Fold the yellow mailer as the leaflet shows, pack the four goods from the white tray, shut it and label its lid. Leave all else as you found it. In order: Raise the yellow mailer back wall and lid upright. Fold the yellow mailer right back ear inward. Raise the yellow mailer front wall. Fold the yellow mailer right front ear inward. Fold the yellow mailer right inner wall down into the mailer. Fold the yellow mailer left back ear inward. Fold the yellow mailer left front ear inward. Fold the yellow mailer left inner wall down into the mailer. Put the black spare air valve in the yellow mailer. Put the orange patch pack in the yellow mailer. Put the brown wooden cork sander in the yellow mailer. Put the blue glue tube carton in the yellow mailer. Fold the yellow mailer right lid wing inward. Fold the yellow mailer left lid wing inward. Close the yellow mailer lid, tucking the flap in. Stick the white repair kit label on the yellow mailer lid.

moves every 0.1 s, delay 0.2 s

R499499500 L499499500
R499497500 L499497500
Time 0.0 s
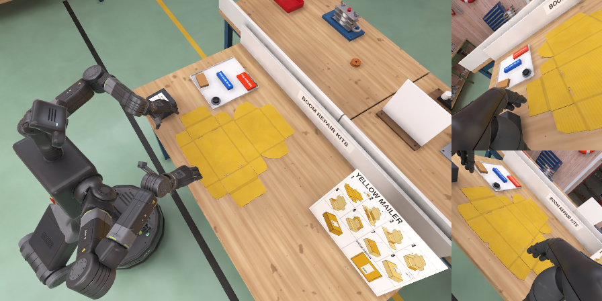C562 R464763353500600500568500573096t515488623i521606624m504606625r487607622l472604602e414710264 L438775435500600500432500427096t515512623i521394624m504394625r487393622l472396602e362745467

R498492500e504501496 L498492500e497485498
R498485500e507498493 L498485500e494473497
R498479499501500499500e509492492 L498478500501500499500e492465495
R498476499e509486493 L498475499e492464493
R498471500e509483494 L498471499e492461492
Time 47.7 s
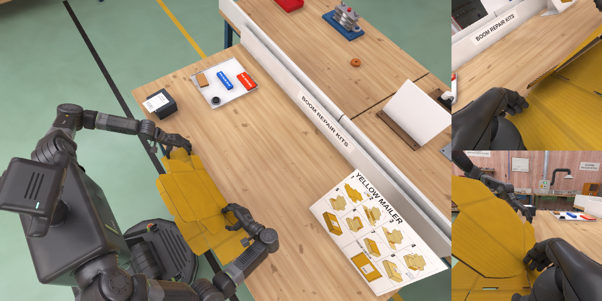C562 R508797325432572511481467593050t515514624i521580625m503576625r488581622l472583609e490758253 L450810407508598482403504477084t517507623i521407626m504409624r488406621l472406607e347742414

R506484501499514519500 Lt497494501m499491503
R507484502498515518500 Lt497493501
R507485503497515517500m500501500 Lt497493501m499491503
R508486504494515516500 Lt496492501
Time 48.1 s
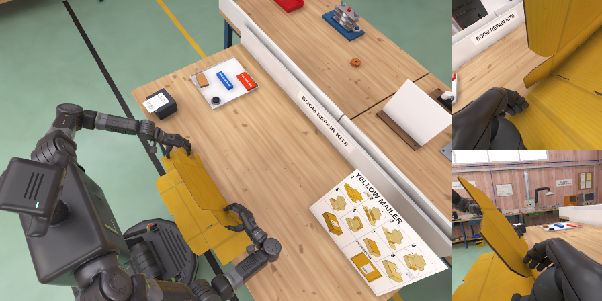C562 R509790326420553527506462592052t515514624i521581626m504580625r488581622l472583609e487760249 L450810407509598482403504477083t516506624i521407626m504408625r488406621l472406607e347742414

R508488505490516516500 Lt496491501m499491503
R508490506489515515500 Lt496490500
R508491506489515515500 Lt496489501m500490502
R509491507489516515500e494500479 Lt496488501
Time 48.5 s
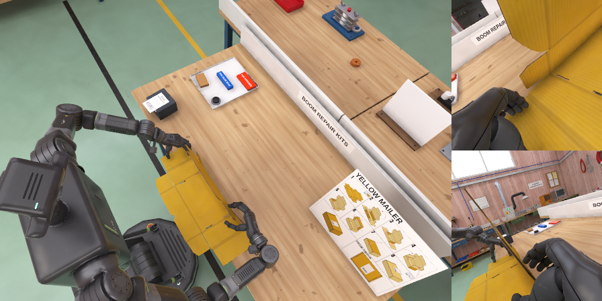C562 R511784327417539540532476591052t515514624i521581626m504580625r488581622l472583609e483763243 L449809407509598482403505476083t516505624i521407626m504407625r488406621l472406607e347742414

R509492507490516515500e495499480
R509494507491515515500 Lt496488501
R510495508491513514500 L498515498
R511497510491510512500 L499508499t496488500
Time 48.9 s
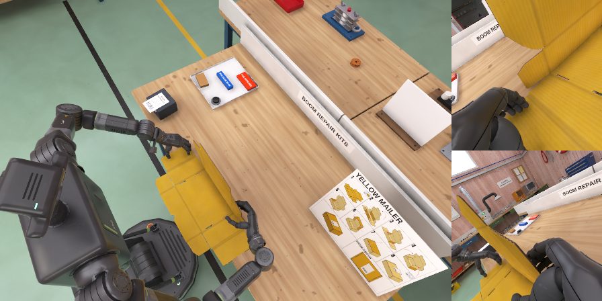C562 R514780330420529552554497584052t515514624i521581626m504580625r488581622l472583609e481762236 L449809407509598482403504476081t516503624i521407626m504407626r488406621l472406607e347742414

R513498510491508510500 L500500499t496488500m499491501
R514499511492506508500 L501492500
R512499509493504506500 L502487500t502504500
R507499505496502504500 L502488500t503508500m500503499
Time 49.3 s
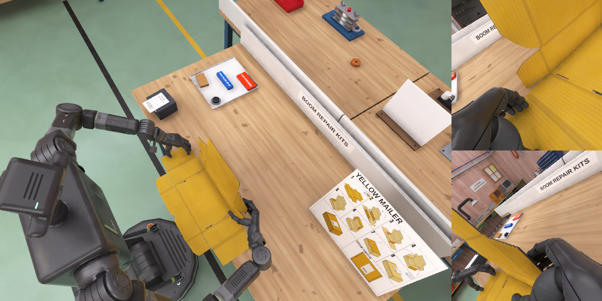C562 R519779334423524560564517575052t515514624i521580626m504580625r488581622l472583609e484761235 L449809407507598481403502477072t512491624i521407626m504401627r488406621l472406607e347741415

Lt503509500m501508499
hold
Lm500505499
hold
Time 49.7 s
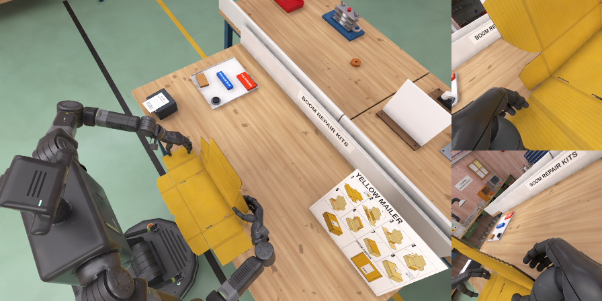C562 R521779336424523561565524572052t515514624i521580626m504580625r488581622l472583609e485759236 L450806407505598480403501477078t514498624i521407626m504404626r488406621l472406607e347740416

Lm500501500
R499500499
R498499498 L500500500
hold
hold
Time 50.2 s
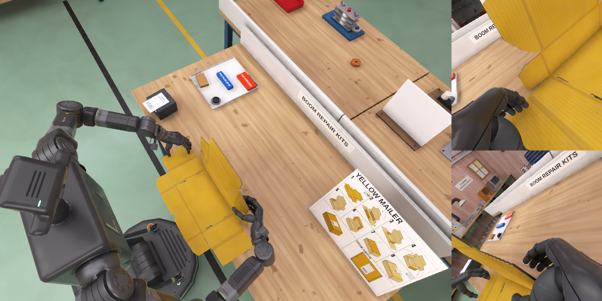C562 R521779336424523561565523572052t515514624i521580626m504580625r488581622l472583609e485760236 L450806407505598480403500477078t515500624i521407626m504407625r488406621l472406607e347740416

hold
R505500489t500496500i500503499m500504500r500503500l500503500 L504491496501505500500
R510500479t500495500i500505499m500505500r500505500l500505500 L508484490503511499500
R513500473500501500500i500504500r500504500 L511483481504518499500
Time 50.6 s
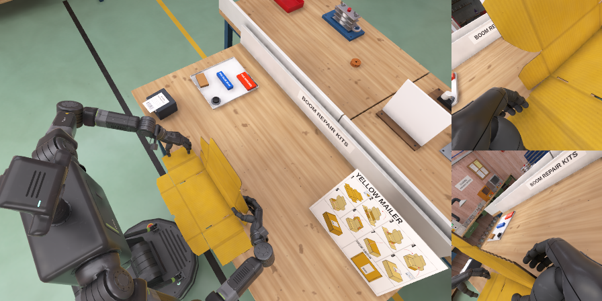C562 R521779335424523561565523572052t515514624i521581626m504580625r488581622l472583609e485759235 L450806407505598480403500478078t515500624i521407626m504407625r488406621l472406607e348740416

R513500473 L511488473505521499500
R513500474500501500500 L512491470506523498500
R513501475500501499500 L512492470506524498500
R514504480500502498500 L513494471506524497500
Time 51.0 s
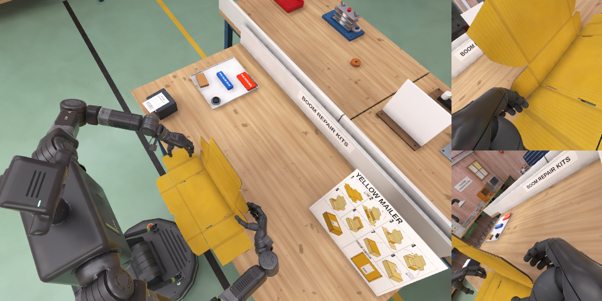C562 R526779325425523561566523572061t515509624i521585626m504585625r488586622l472588609e485758231 L454800400502599485400502502078t515500624i521407626m504407625r488406621l472406607e353740418

R515509486500503496500 L514495472506523497500
R517515495501505494500 L515498474506523497500
R519520502502506492500 L517500475506523497500
R520524507502506490500 L519502475506523496500
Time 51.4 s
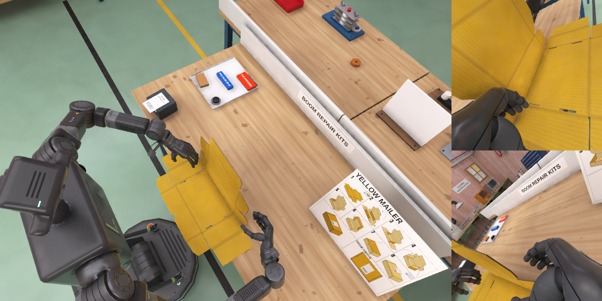C562 R532782318428526564569521570061t515509624i521585626m504585625r488586622l472588609e485757230 L460798389502600493406504534078t515500624i521407626m504407625r488406621l472406607e363744417

R520526509502506489500 L519503476506523495500
R518526511502507490500 L520504476506523495500
R515523511501507491500 L519504476506523495500
R509518512501505492500 L519504477506522495500
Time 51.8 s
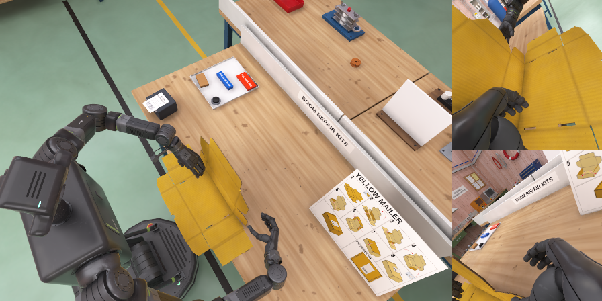C562 R540790321436532570575510565061t515509624i521585626m504585625r488586622l472588609e485759237 L467799381506600500420504560078t515500624i521407626m504407625r488406621l472406607e371747416

R503513513501504494500 L516507479506520496500
R495508514 L511516486504514497500
R489505514500501499500e495505501 L505523493502507498500
R486502516 L501524497
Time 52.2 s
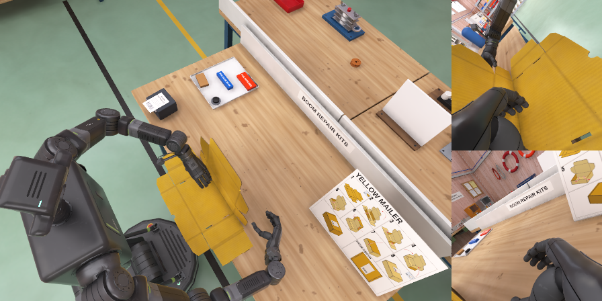C562 R545799327445537575581500559061t515509624i521585626m504585625r488586622l472588609e484762245 L476802371513599506444502583078t515500624i521407626m504407625r488406621l472406607e386750412

R486501516 L500519499
R486501516 L499516500
R488502515 L497516501
R492501510 L497517502
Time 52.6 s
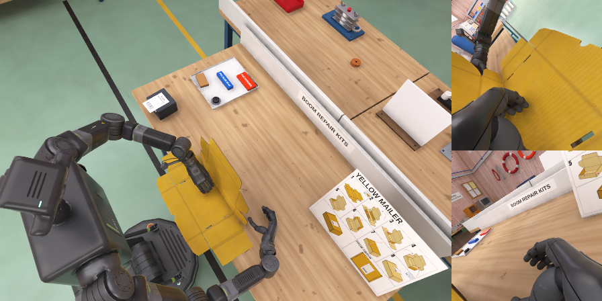C562 R540801333446537575581500559061t515509624i521585626m504585625r488586622l472588609e482764245 L477810370515599507447502585080t515501624i521407626m504407625r488406621l472406607e387753410

R498501505 Lt501497501i500499499
Lt502496501i501499499
hold
Lt502495501
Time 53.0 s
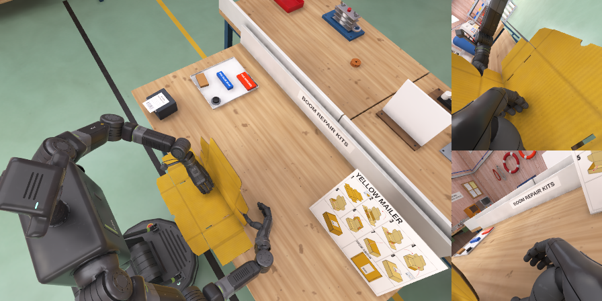C562 R537801335446537575581500558061t515509624i521585626m504585625r488586622l472588609e481765246 L477810369515599507447502585080t514503624i520408625m504407625r488406621l472406607e387753410

Lt502494501i501498500
hold
R502500503 Lt503493502i501498501
hold
R502501503 Lt503492502
R502501502 Lt503492501
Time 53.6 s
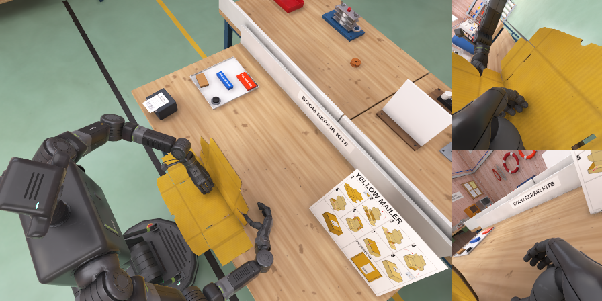C562 R537801336446537575581500559061t515509624i521585626m504585625r488586622l472588609e481765246 L477810369515599508447502585080t514502624i521407625m504407625r488406621l472406607e387753410

hold
hold
R493500494 Lt503492500
R485500488
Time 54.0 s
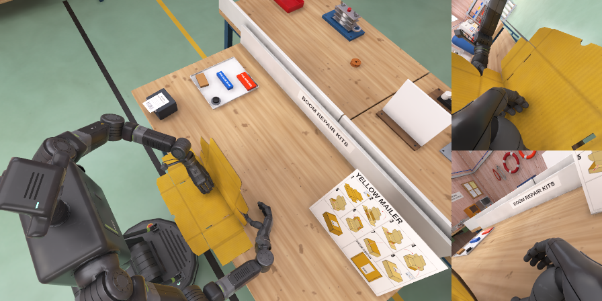C562 R537801336446537575581500559061t515509624i521585626m504585625r488586622l472588609e481765247 L477810370515599508447502585079t515501625i521407626m504407625r488406621l472406607e387753410

R478500486 Lt503491501
R476499490t500499500 Lt503491501
R474499496500500500500
R475500501
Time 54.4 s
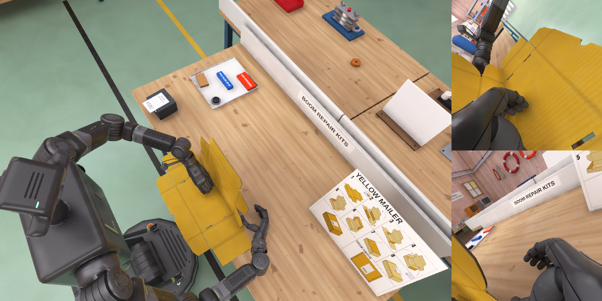C562 R530801332446537575581500558060t515510624i521585626m504585625r488586622l472588609e475768237 L477810370515599507447502585080t515501624i521406626m504407625r488406621l472406607e387753410

R481500503t501496500 Lt503490501
R488502504t502490501
Rt502487501
Rt503484501 Li499500500
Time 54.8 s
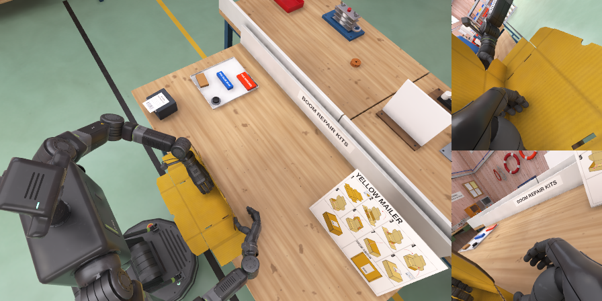C562 R523800330446538576581499558052t513518624i521585626m504585625r488586622l472588609e471769233 L477810370516599506448503585080t515501624i522406625m504407625r488406621l472406607e387753410

Rt504482500 Lt503489502
Rt504481500
Rt504482499
Rt505482499 Lt504488501
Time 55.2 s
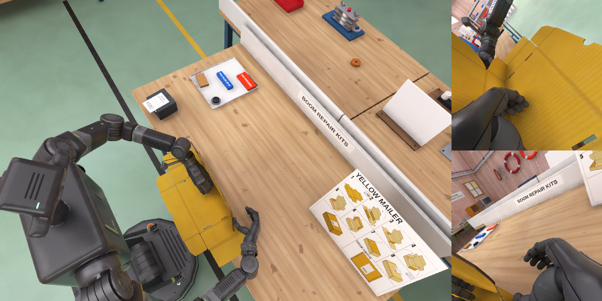C562 R523800330446538575581499558056t513514624i521585626m504585625r488586622l472588609e471769233 L477810369515599506448503585080t514501624i522406625m504407625r488406621l472406607e387753410

R492502506t502501500i500495500m500494500r500495500l500494500 Li498501500
R485501510t501507500i500490500m500489500r500489500l500488500e495501495 Lt505488501
R480501513t501508500i500489500m500488500r500488500l500488500
R480502515t501506501i500488500m500488500r500488500l500488500 Li499503501
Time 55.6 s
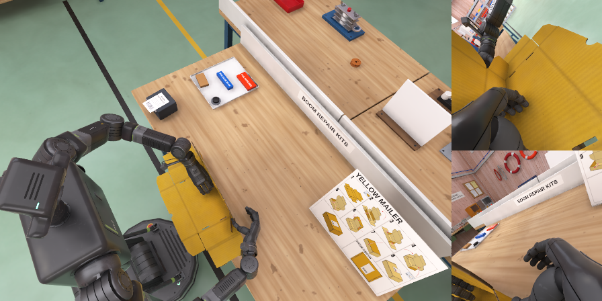C562 R522800331446537575581499559053t514514624i521582626m504582625r488583622l472584609e470769232 L477810369515599507448502585080t514501624i522405625m504407625r488406621l472406607e387753410

R482503516t502505502i500487500m500488500r500488500l500488500 Lt505487501
R483503517t502504502i500487500m500488500r500488500l500489500 Li499504501
R485503516t503495501i500496499m500498499r500493500l500494500
R486504515t503501500i500494498m500496499r500496500l501497500 Lt505486501i499504501
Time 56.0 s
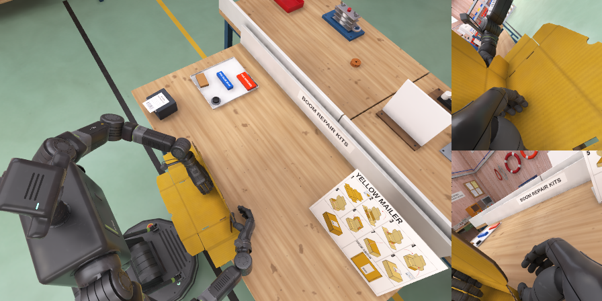C562 R517800334446538575581499558016t513536623i521567626m504566626r488567622l472568609e468770231 L477810369516599507448502585080t514501624i521405625m504407625r488406621l472406607e387753410

R487505514t504504499i500492498m500495499 Li499504501l501499500
R488506515t503504499i499491498 Li499504501
R490505515m500496499 Lt506485501i499505501
R492504515t501482506i500503501m500502501
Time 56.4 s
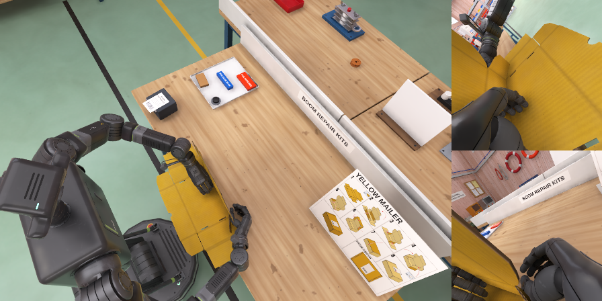C562 R513800338446537575581499559000t514548619i521558624m504560625r488561622l473563609e468770233 L477810369516599507448502585080t514501624i521405625m504407625r488406621l473406607e386753410

R492504515t501479506 Ll499498499
R492504515t502477506 Lt506484500
R493504514t503478504 Li499506500
R494504513t503481503 Lt507484500i498506500l498497499
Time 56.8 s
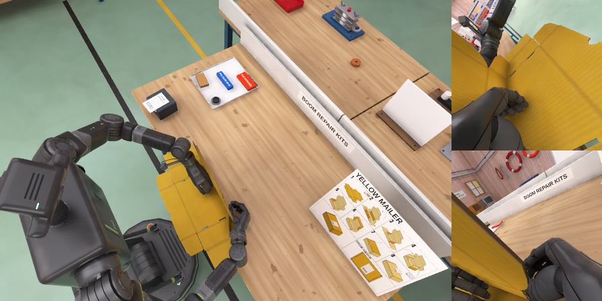C562 R513800341445537575581499559004t513541622i521560625m504560625r488561622l473563609e468771235 L477810369516599506449503586080t514501624i522406626m504407625r488406621l474407608e386753410

R495504511t503486502 L500517504500498502500t507484501l498496498
R496503509 L500517504l498496498
R496503509t503495501 Lt508485501l498497499
Rt502497500 Lt507485501i498506501
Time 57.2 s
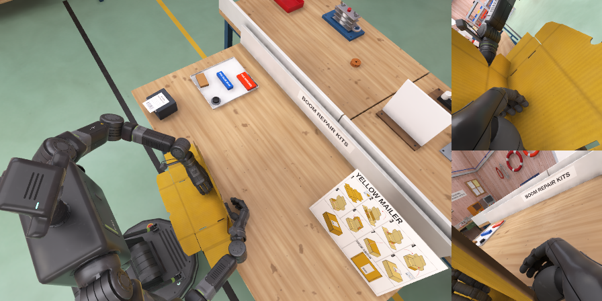C562 R512801344445537575580500559019t515526626i521560625m504561625r488561622l473563609e469771238 L477810369516598507449502586078t514500624i522406625m504407625r488406621l473406607e387753410

R497503506t502499500 Li498506501l497497499
Rt502501500
Rt501502500
Rt501503499
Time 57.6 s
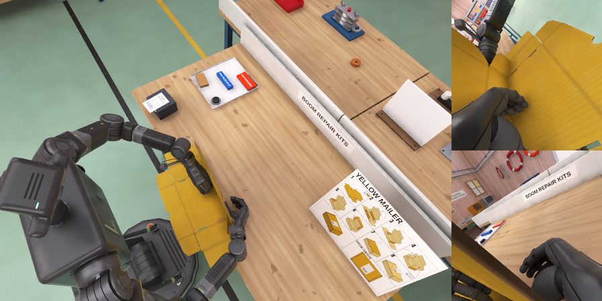C562 R512800346445537575580500560020t516526626i521560625m504561625r488561622l473563609e469771238 L477810369516598507449502586078t515499624i521406625m504407625r488406621l473404607e387753410

Rt500503499 Li499507502
Rt500502499 Lt507486502
Rt499501500 Ll498500500
Rt499497500i500504500m500503500r500503500l500503500
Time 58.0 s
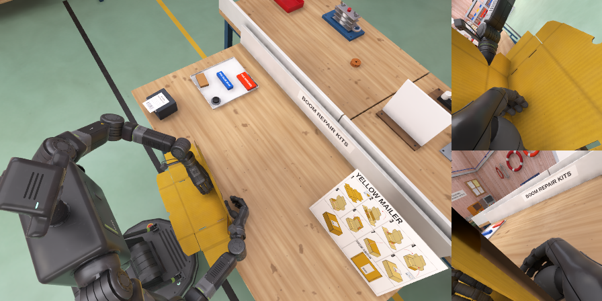C562 R512801346445537575581500559014t516531625i521560625m504561625r488561622l473563609e469771238 L477810369515599507449502586078t515499624i521406626m504407625r488406621l472403606e387753410

R497503502t499489500i500509500m500509500r500509500l500509500 Li499507500l498500500
Rt500481499i500514500m500514500r500510500l500514500 Ll498500500
R497503500t500474498i500516500m500516500r500515500l500513500 Ll498501500
R498503497t501476498i500512500r500512500l500511500
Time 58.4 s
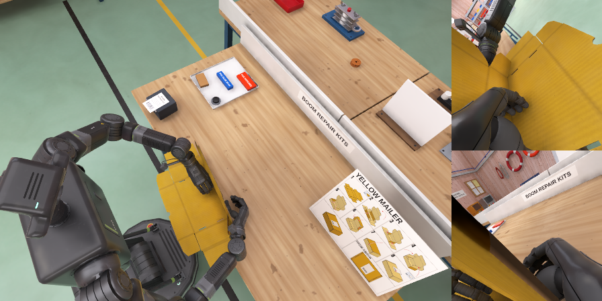C562 R511801346445537575581500559022t515529624i521566625m504566625r488567622l473569609e469771238 L477809369515599507449502586077t515499625i521407626m504407625r488406621l473404607e387753410

R500502493t501479498m500506500l500507500 Lt508487500i499505500l496502501
R502502490t500480499
R504502486 Ll493502501
R505503483t499484499 Li499504501r499500501
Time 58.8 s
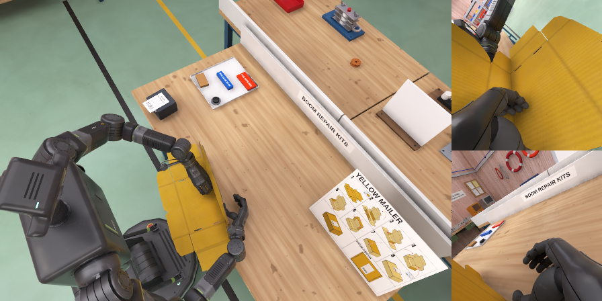C562 R512801344446537575581499558049t516516623i521580625m504580625r487580622l473582610e468771237 L477810369516598508450501586076t514498625i521408625m504407625r488406621l476404606e387753410

R507503480 Lt509488501
R507503478 Lt509489501i499504501l492501501
R509502472 Li500503501l492501501
R509501467 Lt510490501l492502502
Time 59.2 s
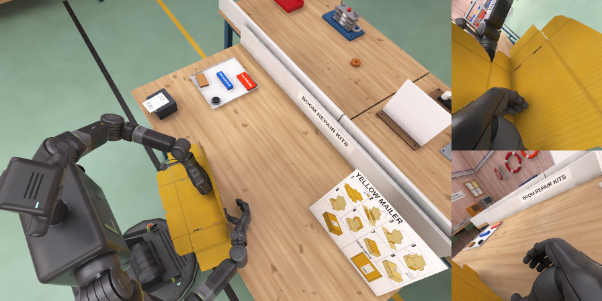C562 R514801338446537576581499558052t516513623i521580625m504580625r487580622l473583610e468770233 L477810369516598507450502587076t514498624i520408625m504407625r488406622l476405606e387753410

R510499463499500499500t499492499 Ll492502501
R508495462498499496500t499495499e498489471 Ll492503501
R502490466495499491500 Lt510491501l493502500e498502499
R494485473492499485500t500499499 Lt509491501i499502500l492500499
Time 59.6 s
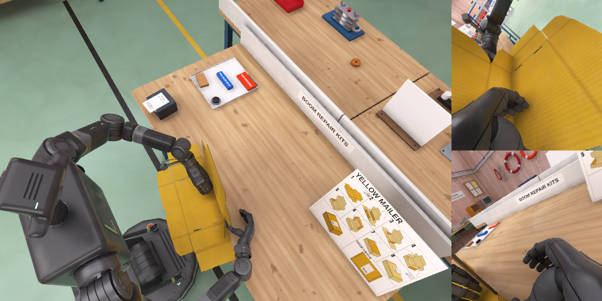C562 R518800324446539575581499558060t515505622i521580625m504580625r487580622l473583610e467768224 L477810369516599507450502586075t515498624i522408626m504407625r487406622l473406608e387753410

R486480480489498481500t500500499 Lt508491501i499502500l495499499
R482478484489497479500t500501500 Lt507492501l496498498
R478480487490497478500t501501501 Li499501500l497497498
R475483491492497477500t501507502
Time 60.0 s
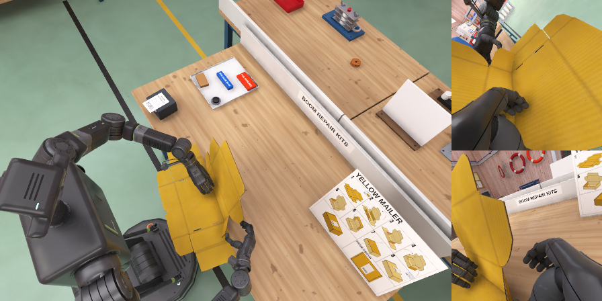C562 R515794313455558569578488561059t514506621i521580625m504580625r487580622l473583610e466758208 L478810369515599508449501586075t517498625i521408626m504407625r487406622l468411609e388752410

R469486495494495477500t501507502 Lt506493501l499495498
R464490500496494478500t500505502 Li500501500l500495498
R457495505498492478500 Lt505494501l500494497
R452498509501491478500 Lt505495501l504495498
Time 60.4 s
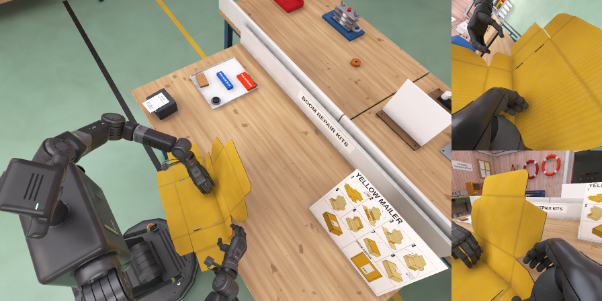C562 R505788308474575560568471567053t515512623i521580625m504580625r487580622l473583610e462750197 L478810369515599508448501585075t517498625i520408625m504407625r487406622l468410609e388752410

R448502513503490478500t500501500 Li500501500
R444505517505489478500 Lt504495501i501500500
R442506519505488479500 Lt504496501
R443507518505488479500
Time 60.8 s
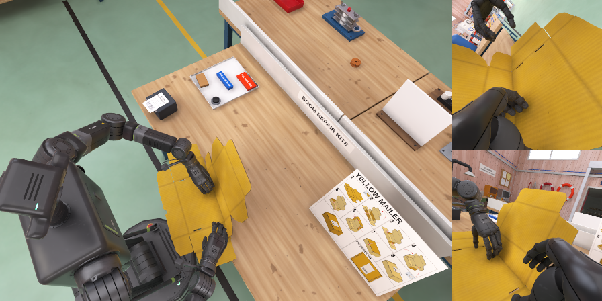C562 R485788311490579560547451573052t515513624i521580625m504580625r487580622l473583610e451751194 L478810369515599508448500585075t517498625i520408625m504407625r487406622l472405607e388752410

R444511518505488480500 Lt503497500i501499500
R448516519505489482500
R460528520503492487500
R471540520502495492500 Lt502498500
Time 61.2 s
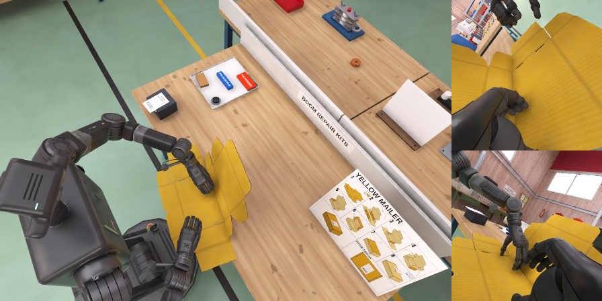C562 R463792317503575566518435574052t515513624i521580625m504580625r487580622l473583610e448754195 L478810369514599509447500585075t517498625i521408625m504407625r487406622l472405607e388752410

R485546520501497496500
R496544520 Li501499501
R510530519 Lt501499501
R518516517t500496501 Li501498501
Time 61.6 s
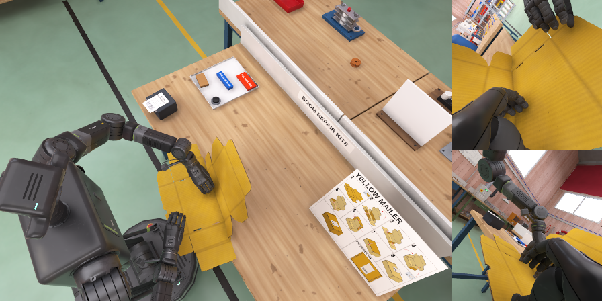C562 R452807325507572569506431572050t515515624i521580625m504580625r487580622l473583610e451762204 L478810369515599508447501585076t516498624i521408625m504407625r487406622l472405607e388752410

R517507512t499495501 Lt501499501
Rt496496501
Rt494498500 Lt501500500i502497499
Rt493498500 Li502496499
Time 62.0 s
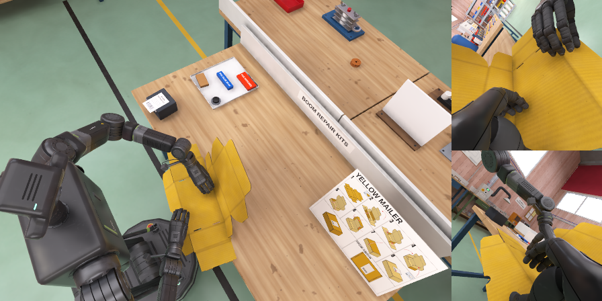C562 R456813329506573568506432573052t520513625i521580625m504580625r487580622l473583610e455764209 L478809369515599508447501585075t516498625i520408626m504407625r487406622l472405607e388752410

Rt492498500 Lt501501500
R505494503496500500500t495500500i500499500m500499500r500497500l500497500
R506482503488500501500t496509499i500495500m500497500 Lt500501500
R507471500482500502500t498521496i500490499m500494499e445511500 Lt500501500i503496499
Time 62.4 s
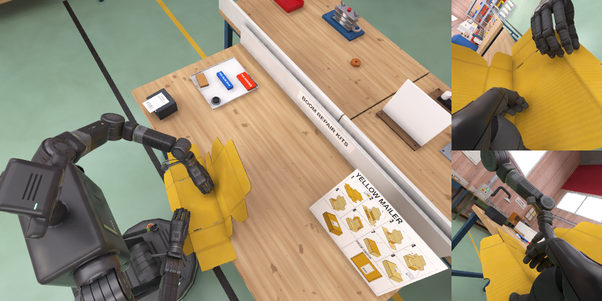C562 R456812330506574567507433574052t519513625i521580625m504580625r487580622l473582610e453765209 L478810369515599508447501585076t516498624i520408626m504407625r487406622l472405607e388752410

R508470492480500502500t499531492i499484497m500491498e448510504 Lt500501500
R509475482479501501500t499495500i500502500m500501500
R509484470482501501500m500503501 Lt500501501
R509492458484501500500t498481504
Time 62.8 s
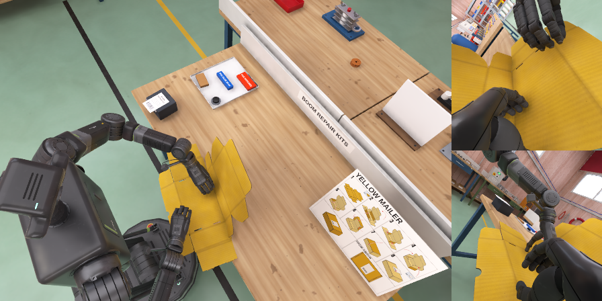C562 R458802326505589546507454588020t517536620i520568624m504573624r488578622l473580610e435768209 L478810369515599508447501585077t516499624i521406625m504407625r487406622l472405607e388752410

R509500448487500499500
R509504444488500499500 Lt500501500i501499500
R509506441489500499500
R508507443489500499500e508449460 Lt499501500i500499501
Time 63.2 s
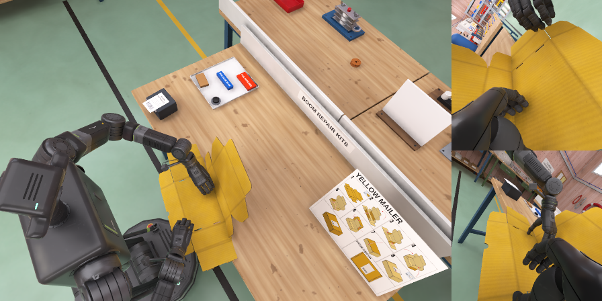C562 R462801306506596528508471596045t515517624i521577625m504577625r488578622l473580610e437757196 L478810369514599508447501585078t516499625i522405625m504407625r487406622l472405607e388752410

R507510450489500499500 L495514504497501500500
R506515460490500499500 L495512505
R505521472491500499500 L496511505496501499500i501500500
R503524483492500500500 L497509505
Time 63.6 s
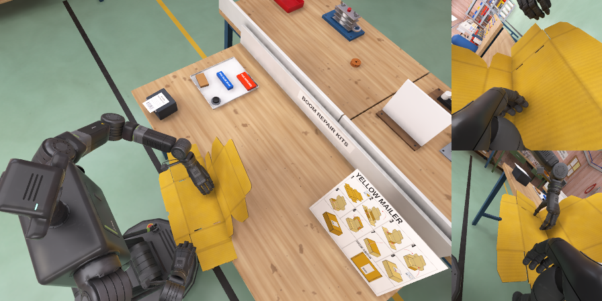C562 R465805285508599515507485599046t515516624i521577625m504577625r488578622l473580610e441740183 L477810369514599507447501585078t514499625i521405626m504407625r487406622l472405607e388752410

R503525491494500501500 L497507505496501498500t501502500i500502500
R504521497495500501500 L497505505496501498500i499501500
R508513501 L497504505t501503500
R511505503498499500500 L498504504496500499500t502504500
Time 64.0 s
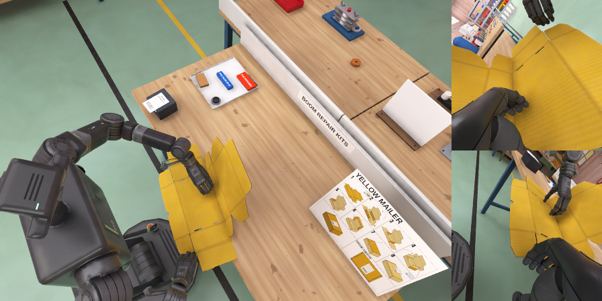C562 R467815279507600506507493600046t515516624i521577625m504577625r488578622l473580610e442740184 L477809369516599505448504585076t514498625i522406626m504407625r487406622l472405607e386752411

R514501503499498500500 L498503503
R515500502500496500500 L498503502497500499500t502505499
R516499502500496500500
R516499501500495500500
